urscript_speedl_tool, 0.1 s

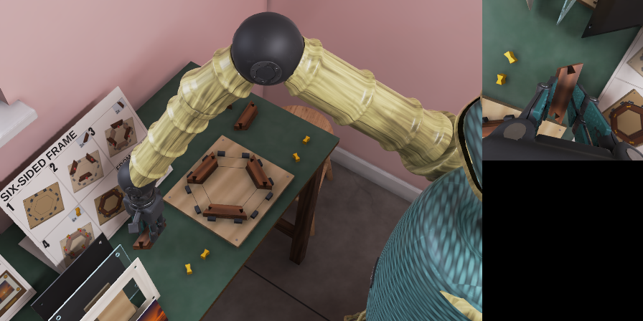R -232 1236 692, -1 100 0, -89 -1 46, 29. Base. Camera 1314, 0 81 59, 100 0 0

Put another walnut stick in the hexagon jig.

speedl(in_tool([-0.211, -0.088, -0.025, 0.06, -0.02, -1.15]), a=5)
rq_move(220)
set_base([0.000, 0.000, 0.00])
